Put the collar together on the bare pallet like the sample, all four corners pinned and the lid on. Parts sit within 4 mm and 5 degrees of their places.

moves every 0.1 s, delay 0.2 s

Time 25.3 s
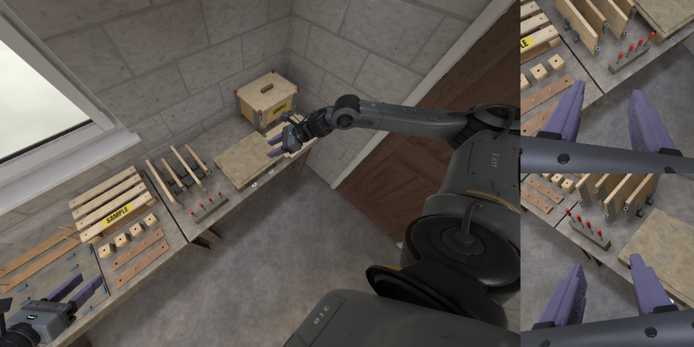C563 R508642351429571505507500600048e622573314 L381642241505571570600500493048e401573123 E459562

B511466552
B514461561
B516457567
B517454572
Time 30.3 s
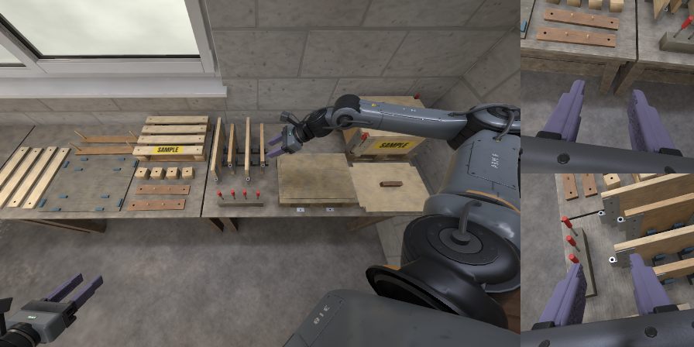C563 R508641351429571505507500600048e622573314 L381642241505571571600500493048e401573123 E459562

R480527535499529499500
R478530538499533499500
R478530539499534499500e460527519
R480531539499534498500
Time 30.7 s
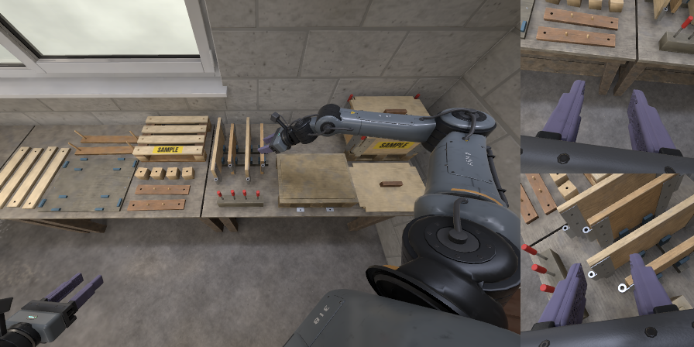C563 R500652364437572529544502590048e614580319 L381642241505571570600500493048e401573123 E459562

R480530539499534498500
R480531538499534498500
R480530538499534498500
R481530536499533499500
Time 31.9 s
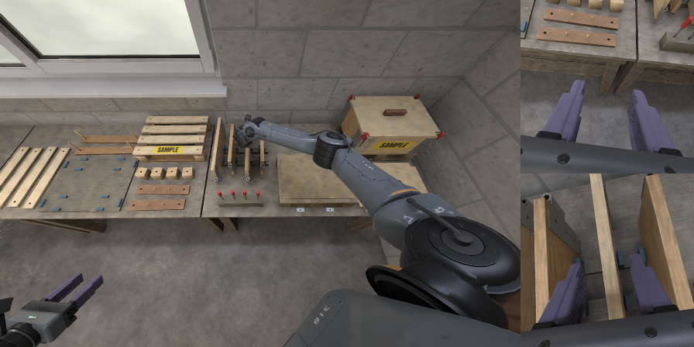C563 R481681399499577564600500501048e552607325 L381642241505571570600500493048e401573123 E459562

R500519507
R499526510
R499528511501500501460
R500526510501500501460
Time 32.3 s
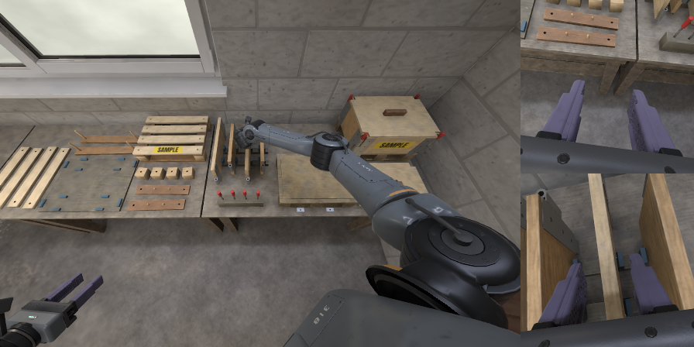C563 R481687402499577564600500501048e550608324 L381642241505571570600500493048e401573123 E459562

R501521507500500500460
R500510504
R500503502500500500466
R500500501
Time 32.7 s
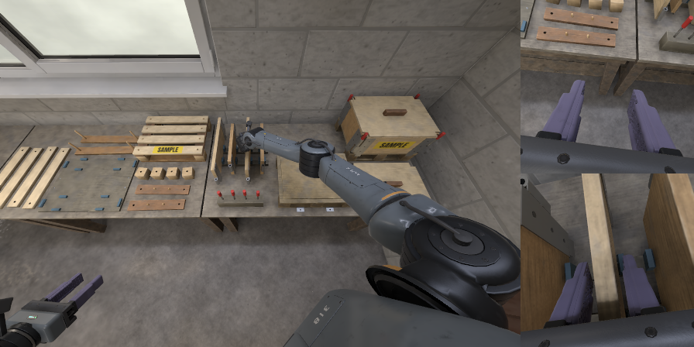C563 R481697405499576565600500501034e541610320 L381642241505571570600500493048e401573123 E459562

hold
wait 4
R500490501
R500478501
R499461503
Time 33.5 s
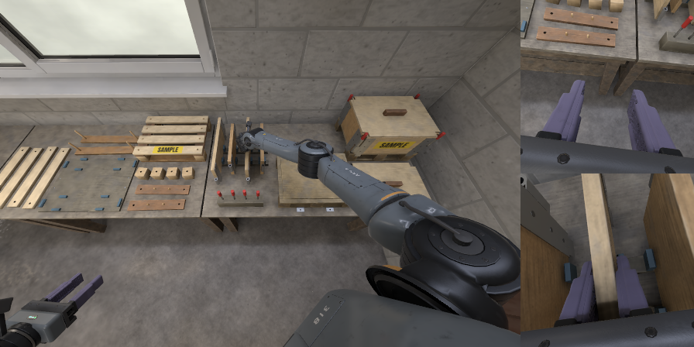C563 R481697405499576564600500501022e540611320 L381642241505571570600500493048e401573123 E459562

R499447502
R499443502501499500500
R500444502501498500500
R501444502501495501500
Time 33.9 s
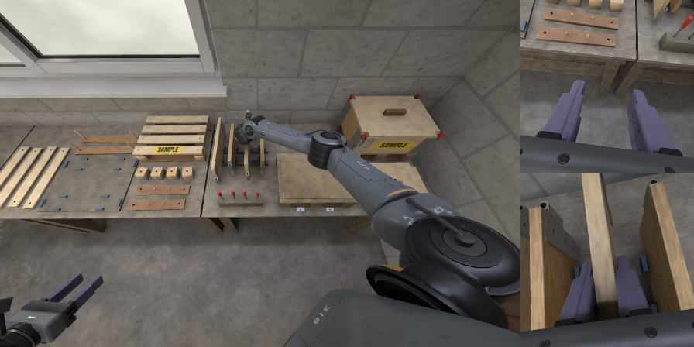C563 R481684405499577564600500501022e548606325 L381642241505571570600500493048e401573123 E459562

R502444502501492501500
R504452502500487500500
R505462500500483500500
R510476499501477500500
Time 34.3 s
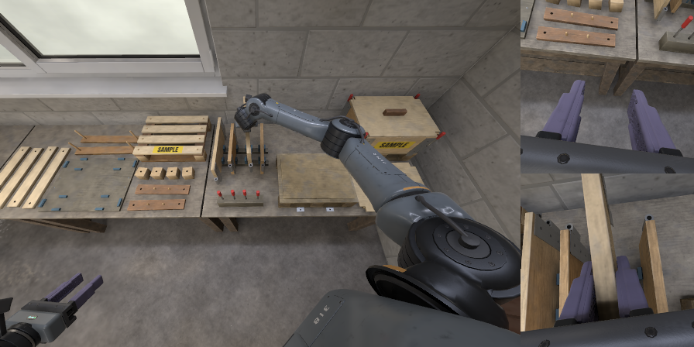C563 R482659405492577564599500512022e557599330 L381642241505571570600500493048e401573123 E459562

R516487498501473501500
R528493497500470500500
R537495495500469500500
R544495494501472500500
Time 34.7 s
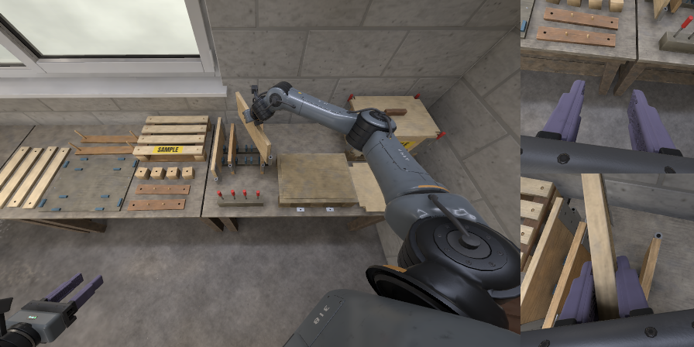C563 R488651404469577556588501548022e574593331 L381642241505571570600500493048e401573124 E459562

R548495493501474500500
R549495494500477500500
R550494495500480500500
R550495494500482500500
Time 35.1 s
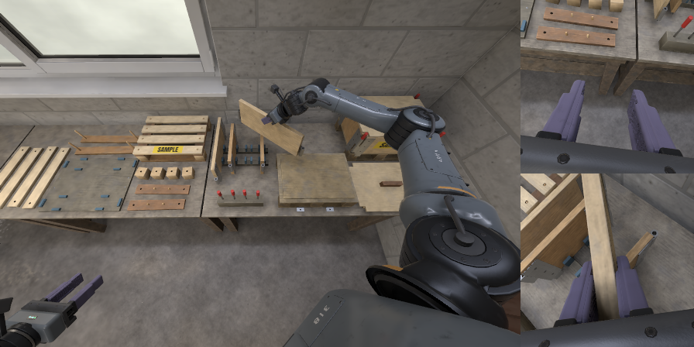C563 R504651401449576540562500578022e597587327 L381642241505571570600500493048e401573124 E459562

R551496494501484500500
R551496495501485500500
R551497495500486499500
R550500495500487499500
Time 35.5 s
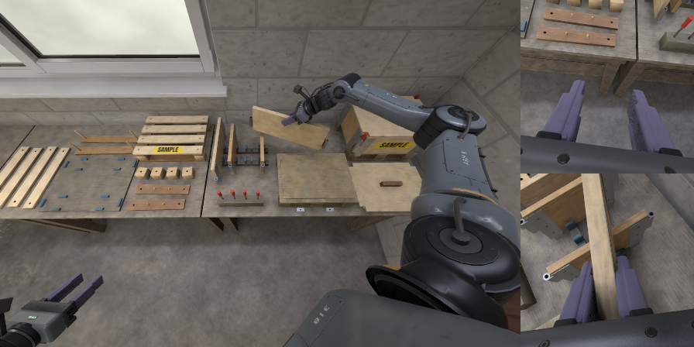C563 R529650398439576522534500594022e611581321 L381642241505571570600500493048e401573124 E459562

R550504495500487500500
R549510495500488500500
R545517495500489499500
R536527496500491499500
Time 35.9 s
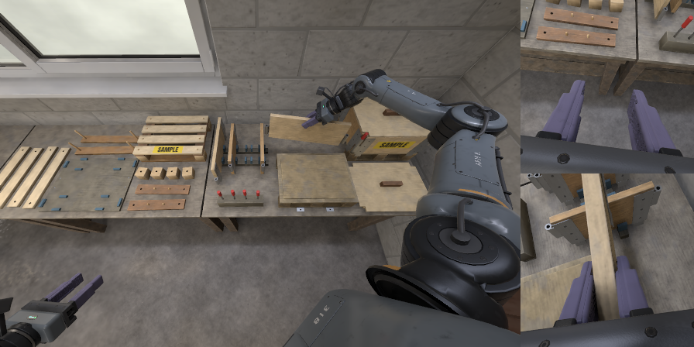C563 R549652395436576509515501599022e616577318 L381642241505571570600500493048e401573124 E459562

R526533498500493499500
R515530499
R506521501500499499500
R502511501
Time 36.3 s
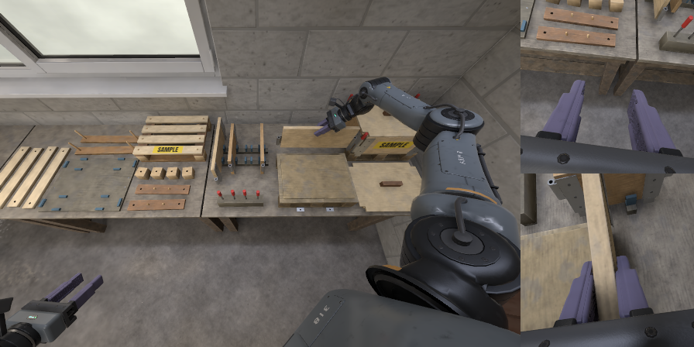C563 R566665393435576499499501600022e611582321 L381642241505571570600500493048e401573124 E459562

hold
hold
hold
hold
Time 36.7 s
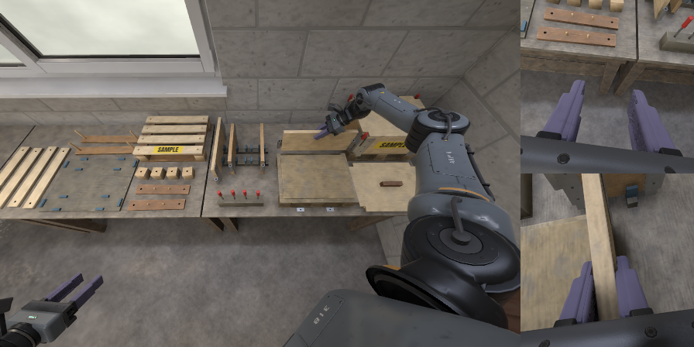C563 R566670393435576499498501600022e607585323 L381642241505571570600500493048e401573124 E459562

hold
R501497501
hold
R501497501
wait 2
R501504501
R502511500
R502516499e499504499
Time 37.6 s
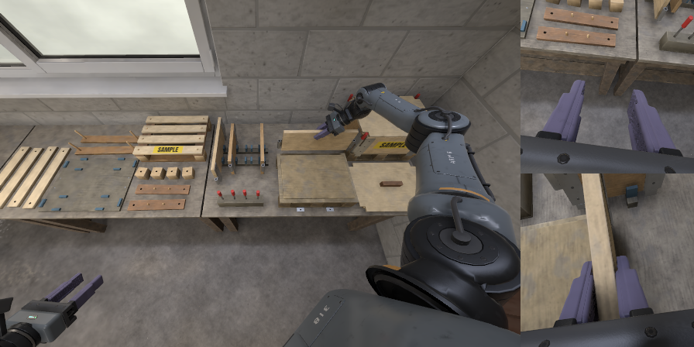C563 R566670393435576499499501600022e608585323 L381642241505571570600500493048e401573124 E459562

R502516500e499503499
R502514500
R501512500
R500509500501500499500
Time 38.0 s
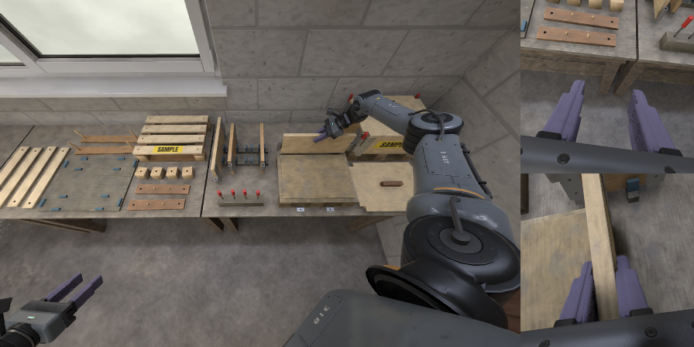C563 R567676392435576499499501600022e606587323 L381641241505571570600500493048e401573123 E459562

R501506501
hold
R500500501500500500522
hold
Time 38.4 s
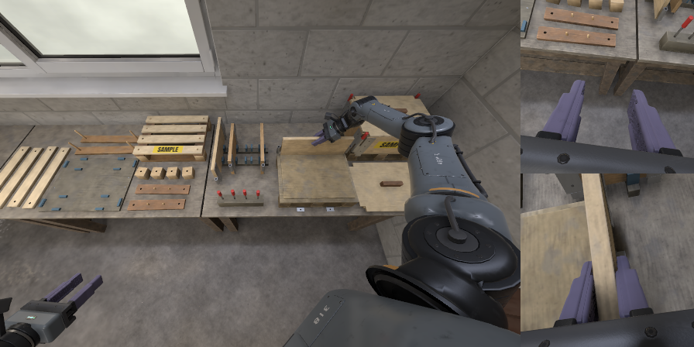C563 R567682392436577499499500600022e605589323 L381641241505571570600500493048e401573123 E459562

hold
hold
hold
hold
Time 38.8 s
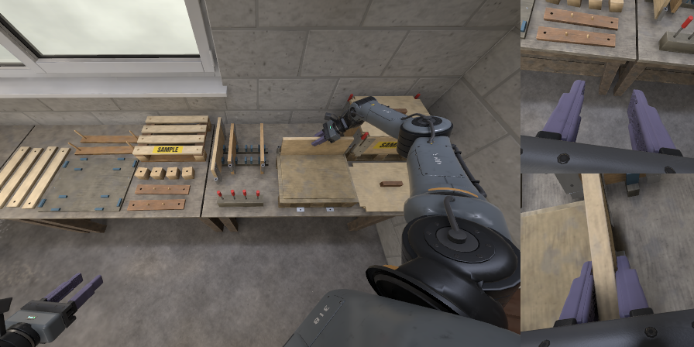C563 R567682392435576499499500600022e604590323 L381642241505571570600500493048e401573123 E459562

hold
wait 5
R501501499
hold
hold
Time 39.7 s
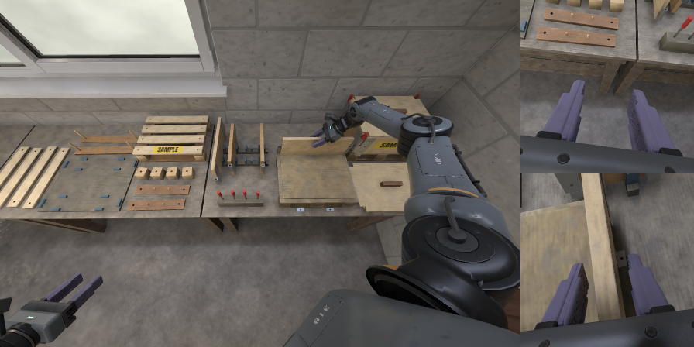C563 R567682392436577499499500600044e604590323 L381641241505571570600500493048e401573123 E459562

hold
R500489500
R499476500
R496463498
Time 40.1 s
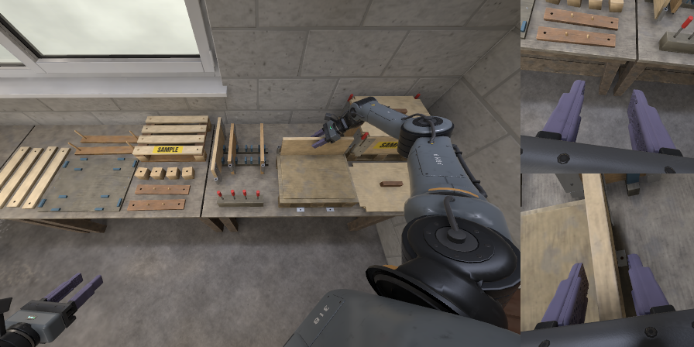C563 R567682392436577499499500600044e605590323 L381641241505571570600500493048e401573123 E459562

R490454493500501501500
R482454487
R475459482499501501500
R467466478499501502500
